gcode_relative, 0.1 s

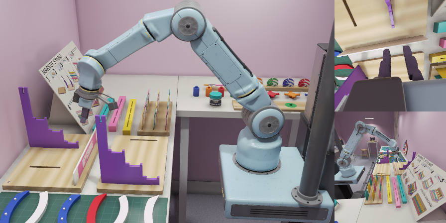R 655 24 962, 26 0 -97, 1 -100 0, 24. Base. Camera 308 1057 1498, 6 -90 -44, -100 -6 0

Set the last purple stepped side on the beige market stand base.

G91 G1 X20.6 Y0.4 Z-6.8
